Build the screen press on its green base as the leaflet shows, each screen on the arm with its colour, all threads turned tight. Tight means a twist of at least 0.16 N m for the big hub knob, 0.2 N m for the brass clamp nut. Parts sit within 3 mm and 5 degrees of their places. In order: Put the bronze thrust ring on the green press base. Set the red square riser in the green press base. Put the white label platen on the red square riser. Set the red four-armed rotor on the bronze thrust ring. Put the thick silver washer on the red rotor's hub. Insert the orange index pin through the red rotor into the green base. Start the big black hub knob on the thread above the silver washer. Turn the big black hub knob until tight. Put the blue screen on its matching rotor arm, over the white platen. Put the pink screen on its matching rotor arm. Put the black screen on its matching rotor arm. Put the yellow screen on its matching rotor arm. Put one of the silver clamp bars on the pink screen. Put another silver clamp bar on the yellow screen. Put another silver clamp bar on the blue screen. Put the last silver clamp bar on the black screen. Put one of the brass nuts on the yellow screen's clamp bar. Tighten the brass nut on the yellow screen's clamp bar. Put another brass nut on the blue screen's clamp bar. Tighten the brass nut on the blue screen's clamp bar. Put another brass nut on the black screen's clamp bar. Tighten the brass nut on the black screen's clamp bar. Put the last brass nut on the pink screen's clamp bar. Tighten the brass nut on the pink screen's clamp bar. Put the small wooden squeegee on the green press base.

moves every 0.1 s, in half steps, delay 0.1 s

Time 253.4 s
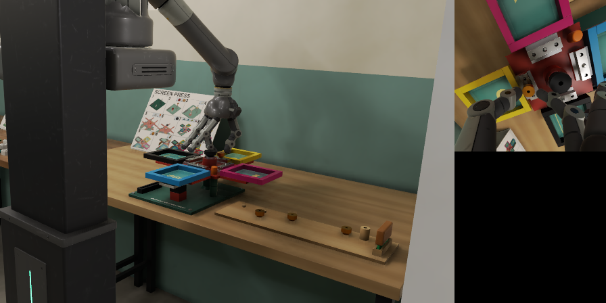C513 R499580620500600500414500449027t500472677i530625657m500522678r470620661e433445588

R503494497500390500500r500503497
R505500496500386500500r500503497
R504502499500386500500r500503497
R502498501500386500500r500503497
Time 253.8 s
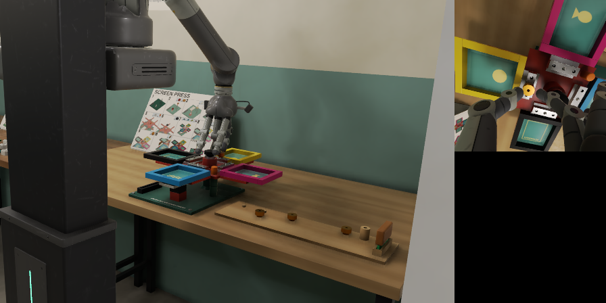C513 R500579620500600500476500403024t500475676i530624657m500522678r470619662e442438586

R502498501500386500500r500506494
R502498499501386502500
R502500501501386502500
R503500503500386500500
